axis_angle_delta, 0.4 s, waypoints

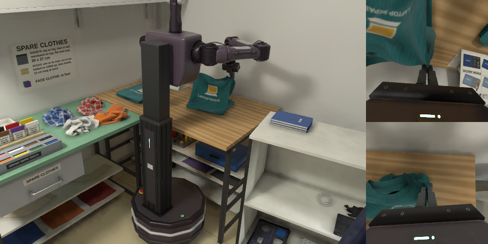R 547 -102 1033, 47 8 -88, 16 -99 0, 4. L 501 173 1034, 47 8 -88, -17 99 0, 4. Base. Camera -1253 -1132 1661, 70 57 -43, 64 -77 2

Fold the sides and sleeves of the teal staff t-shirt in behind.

right position: -3.0 -0.4 3.1; rotation: 0.01 -0.93 0.37 1.7; gripper: 0.6
left position: -3.3 -0.4 3.0; rotation: 0.22 -0.97 0.13 1.8; gripper: 0.0
base: 0.0 0.0 0.0
